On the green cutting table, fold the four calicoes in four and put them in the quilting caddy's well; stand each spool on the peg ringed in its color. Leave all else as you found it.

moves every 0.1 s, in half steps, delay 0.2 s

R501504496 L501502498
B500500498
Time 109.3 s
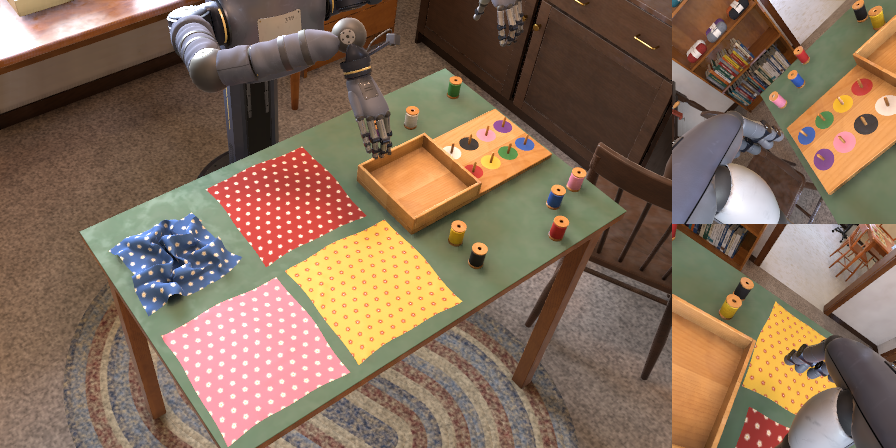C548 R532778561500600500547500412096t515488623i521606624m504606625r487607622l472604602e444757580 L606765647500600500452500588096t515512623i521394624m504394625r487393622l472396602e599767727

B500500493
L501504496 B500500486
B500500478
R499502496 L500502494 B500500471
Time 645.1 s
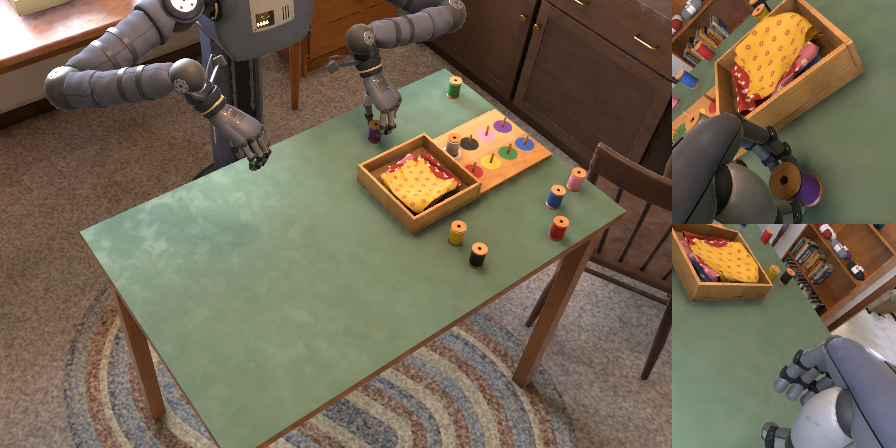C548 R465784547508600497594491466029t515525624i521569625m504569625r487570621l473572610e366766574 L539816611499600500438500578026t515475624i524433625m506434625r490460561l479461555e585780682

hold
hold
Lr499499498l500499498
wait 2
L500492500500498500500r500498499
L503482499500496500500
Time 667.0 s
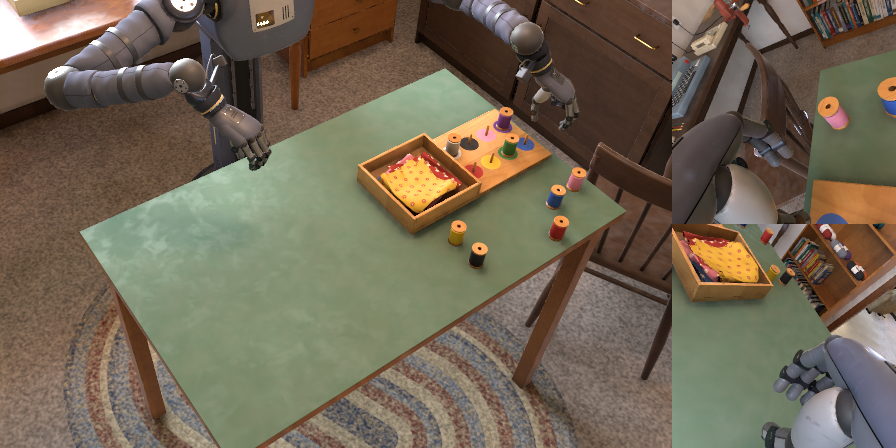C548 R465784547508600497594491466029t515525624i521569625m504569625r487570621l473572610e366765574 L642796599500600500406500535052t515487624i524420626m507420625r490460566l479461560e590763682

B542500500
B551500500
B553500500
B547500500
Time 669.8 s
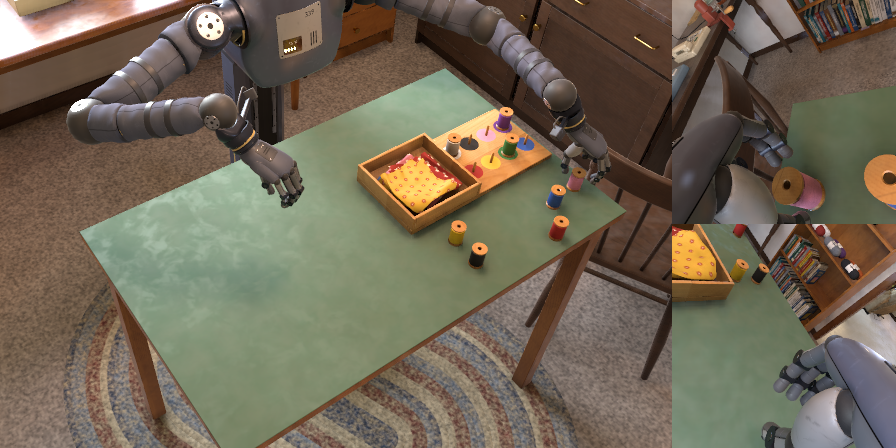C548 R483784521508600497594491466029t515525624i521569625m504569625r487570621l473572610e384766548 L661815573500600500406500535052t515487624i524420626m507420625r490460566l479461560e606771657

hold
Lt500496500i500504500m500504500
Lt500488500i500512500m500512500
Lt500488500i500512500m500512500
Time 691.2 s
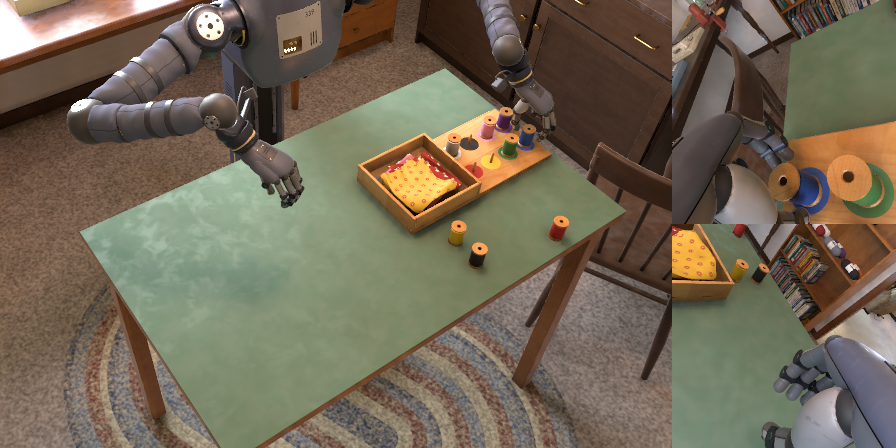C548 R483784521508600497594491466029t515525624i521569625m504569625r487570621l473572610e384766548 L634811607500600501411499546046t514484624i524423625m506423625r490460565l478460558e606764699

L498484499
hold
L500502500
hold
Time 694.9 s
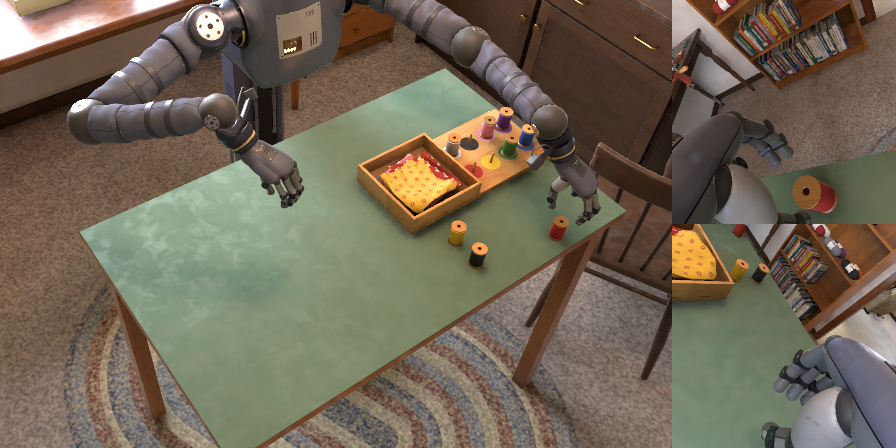C548 R483784521508600497594491466029t515525624i521569625m504569625r487570621l473572610e384766548 L642805533500600500417500556052t515487624i524420625m506420626r490460566l479461560e590762622

L500526500
L500530500
L500530500
L502526501
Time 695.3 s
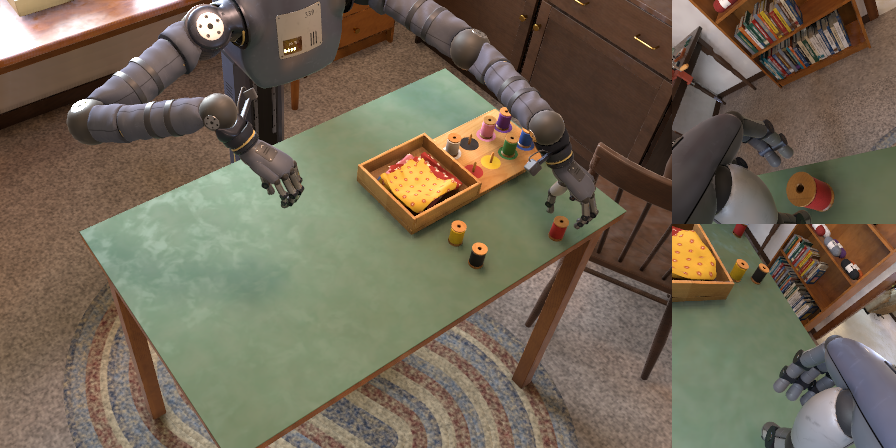C548 R483784521508600497594491466029t515525624i521569625m504569625r487570621l473572610e384766548 L642809533500600500416500555052t515487624i524420625m506420626r490460566l479461560e590764622

L500522500
L500518500
L500514500
hold
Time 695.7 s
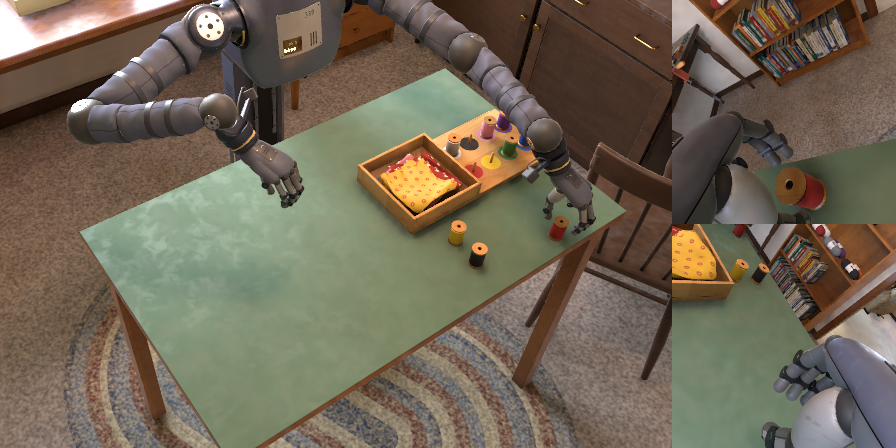C548 R483784521508600497594491466029t515525624i521569625m504569625r487570621l473572610e384766548 L642815533500600500416500555052t515487624i524420625m506420626r490460566l479461560e589767621

hold
Lt500495500i500504500m500505500
Lt500488500i500512500m500512500
Lt500488500i500512500m500512500
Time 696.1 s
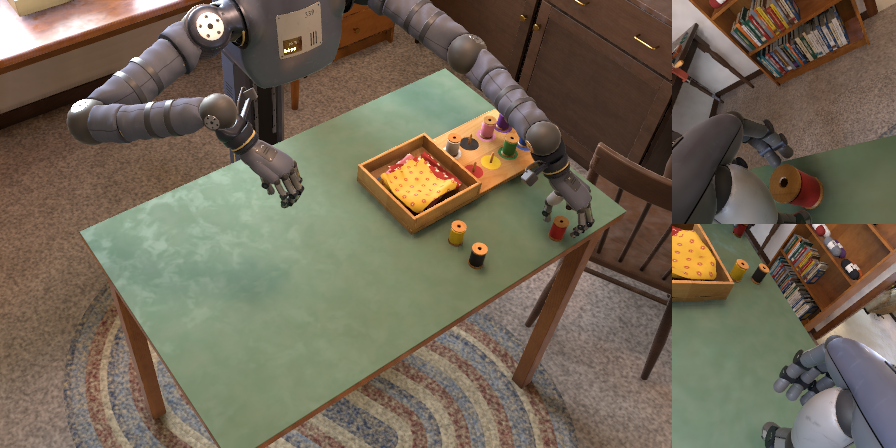C548 R483784521508600497594491466029t515525624i521569625m504569625r487570621l473572610e384766548 L642816533500600500416500555052t515487624i524420625m506420626r490460566l479461560e589767621

Lt500489500i500511500
L500502500t500497500m500505500
Lt500499499i499502499m500502499
Lt501494498i499504498m500503498r500499498l500500498
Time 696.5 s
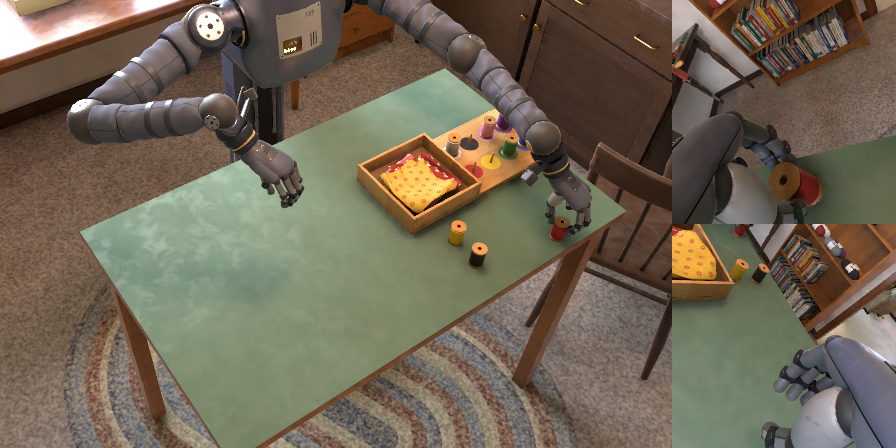C548 R483784521508600497594491466029t515525624i521569625m504569625r487570621l473572610e384766548 L642816533500600500416500555029t515475625i524431626m506432626r490460566l479461560e589767621

Lt501488497i499505498m500504498r500500497
Lt501487497r500500497l501500497
Lt501487497i499506499m500505499r500500497
Lt501490498m500504499r500500497l501499497
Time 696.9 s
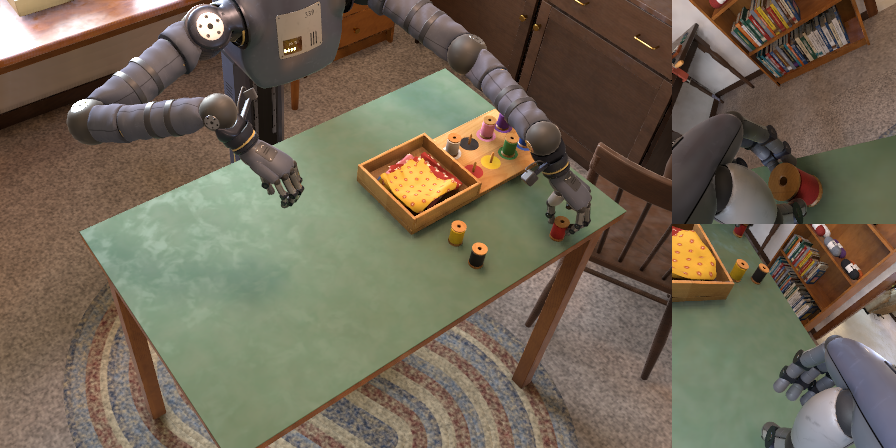C548 R483784521508600497594491466029t515525624i521569625m504569625r487570621l473572610e384766548 L642816533500600500416500555027t515475624i524433625m506434625r490460565l479461558e589767621

Lt501492499i499505499r500500497
Lr500500497l500500498
Lm500503499r500499497l500500498
Ll500500498
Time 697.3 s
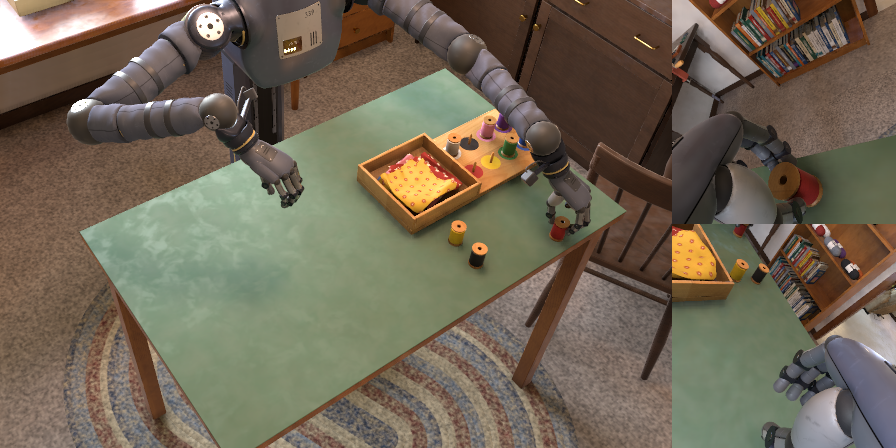C548 R483784521508600497594491466029t515525624i521569625m504569625r487570621l473572610e384766548 L642816533500600500416500555027t515475624i524432625m506434625r490460561l479460555e589767621

hold
Lr500499498l500499498
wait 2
L500492500r499499499l500499499
L497480501
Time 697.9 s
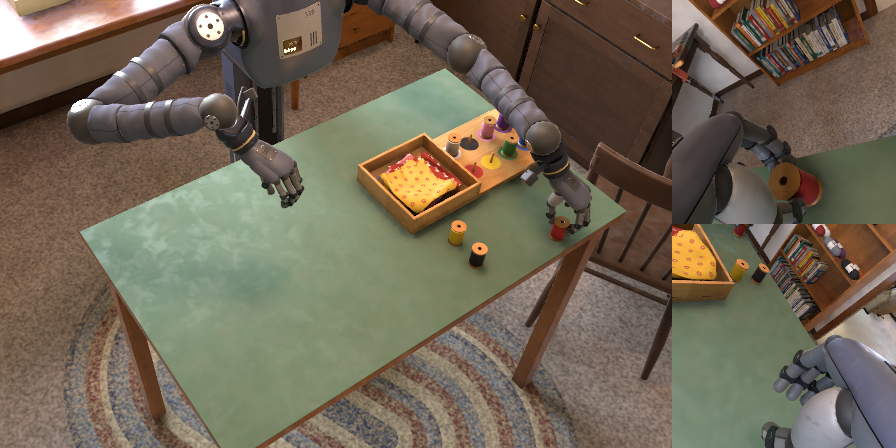C548 R483784521508600497594491466029t515525624i521569625m504569625r487570621l473572610e384766548 L642816533500600500416500555027t515475624i524432625m506434625r490459557l478459551e589767621

L494468506500502500500
L489462513
L481454523e533488541
L472452533e539486552
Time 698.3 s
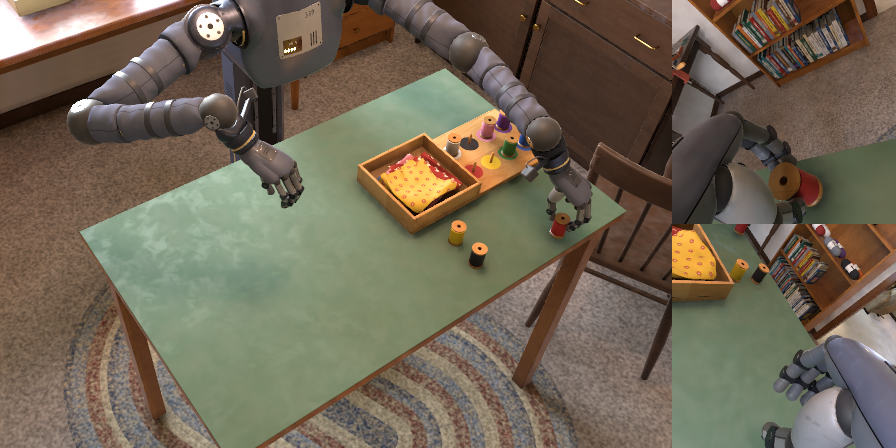C548 R483784521508600497594491466029t515525624i521569625m504569625r487570621l473572610e384766548 L641812534500600500417500555027t515475624i524432625m506434625r490458556l478458551e590766623

L464456543499502502500
L458462547t502490498i499506499m500504499r500499500
L456468548t502488497i499507499m500505499
L453474550
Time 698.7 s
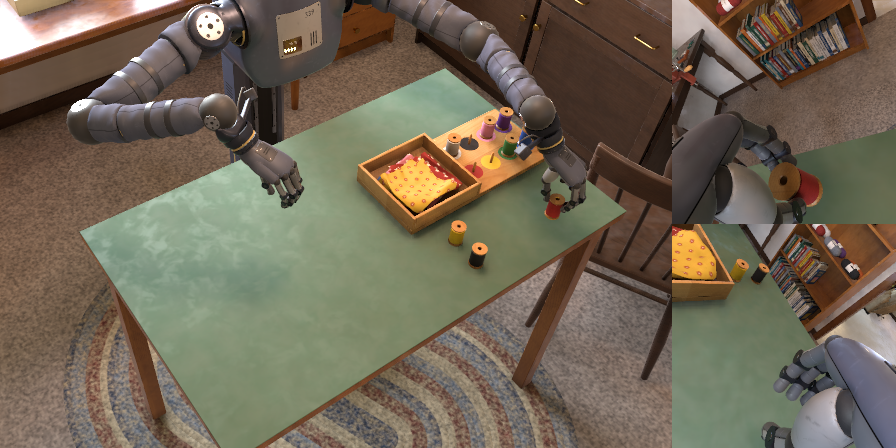C548 R483784521508600497594491466029t515525624i521569625m504569625r487570621l473572610e384766548 L636802540501600500417501556027t515475624i524432625m506434625r490458556l478458551e598765633

L451480551i499507498
L450484553502502501500m499505498
L451490555
L451494555501502503500e516496546
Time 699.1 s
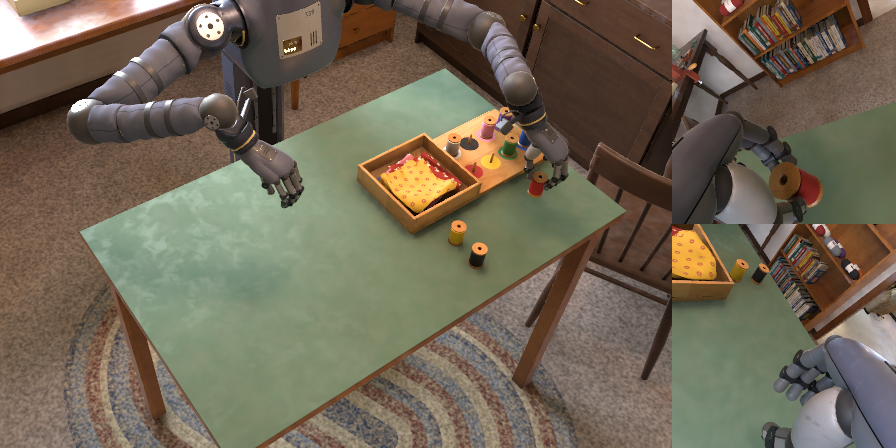C548 R483784521508600497594491466029t515525624i521569625m504569625r487570621l473572610e384766548 L627796549500600499417501556026t515474624i524432626m507434626r490457556l478458551e604766644

L450496553
L450498553
L450504555
L450510555
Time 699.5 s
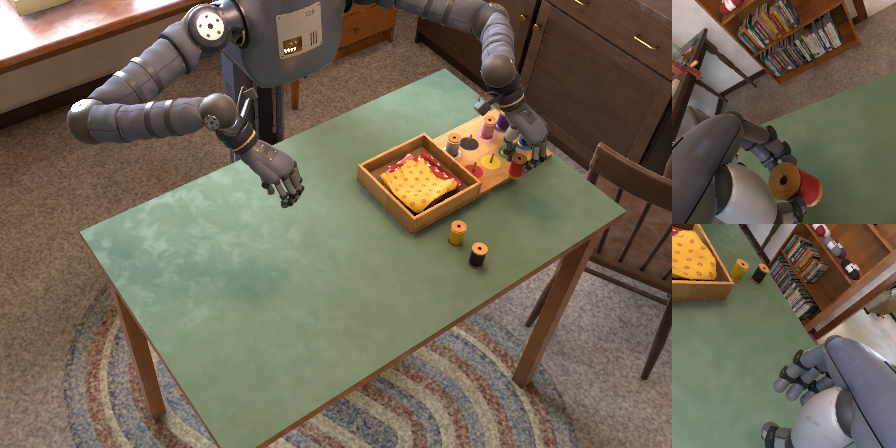C548 R483784521508600497594491466029t515525624i521569625m504569625r487570621l473572610e384766548 L615793562500600499418501557026t515475624i524432625m506434625r490457556l478458551e607766654

L450516553501502503500
L453522550
L463528540
L473532529e501504522
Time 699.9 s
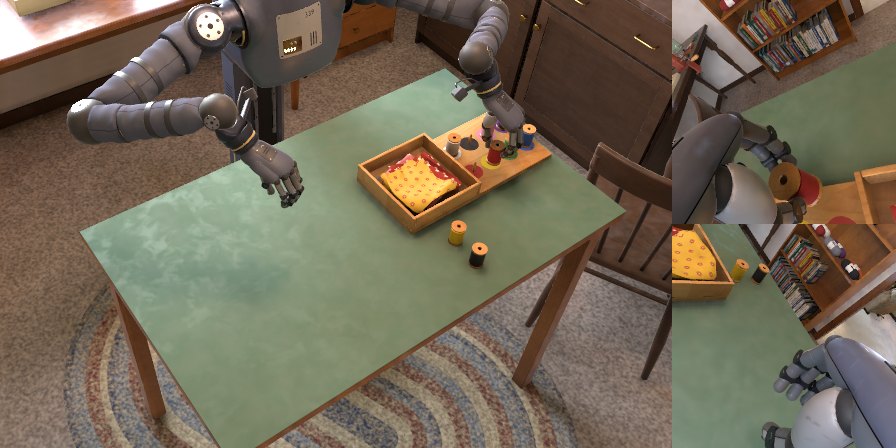C548 R483784521508600497594491466029t515525624i521569625m504569625r487570621l473572610e384766548 L604795573500600499418500558026t515475624i524432625m506434625r490457556l478458551e608768663

L483530518t500490498i500506499m501503499
L491526508t500492498i500505499m501502499
hold
L500506500
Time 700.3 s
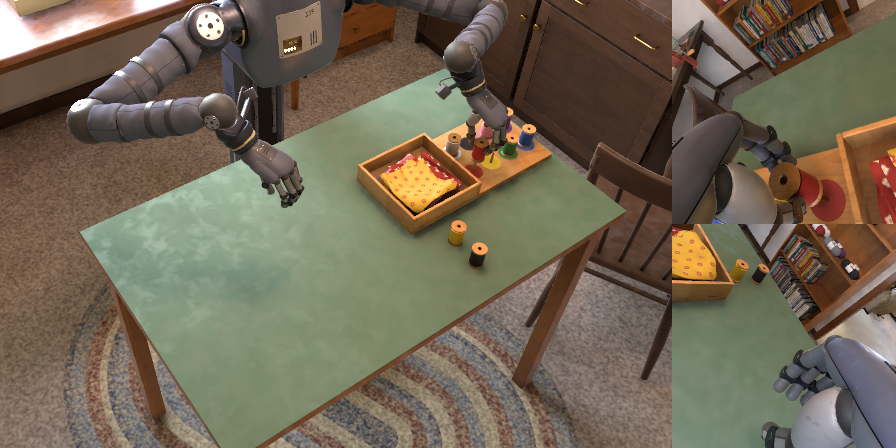C548 R483784521508600497594491466029t515525624i521569625m504569625r487570621l473572610e384765548 L599800580500600500418500558026t515475624i524432625m506434625r490457556l478458551e608770668

hold
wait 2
L502504501501500498500
L502508501
L500512500
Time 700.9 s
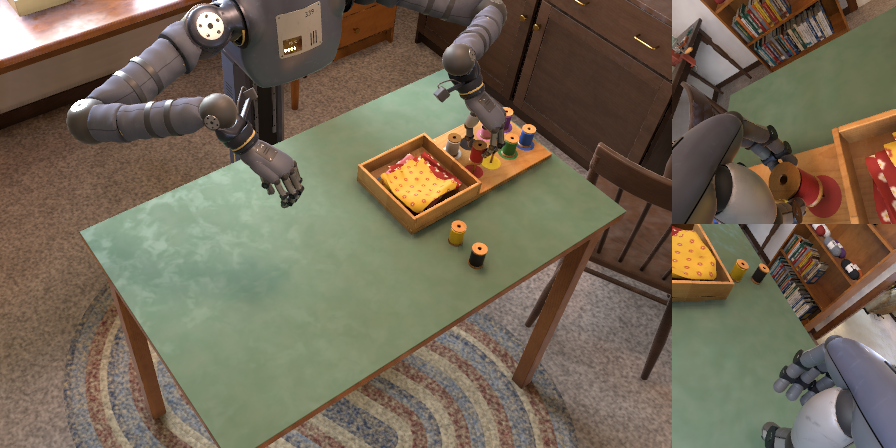C548 R483784521508600497594491466029t515525624i521569625m504569625r487570621l473572610e384765548 L598802580499600500418499558027t515475624i524432626m507433625r490457556l478458551e608771669

L499514502
L499514502
L500514500
L500514500
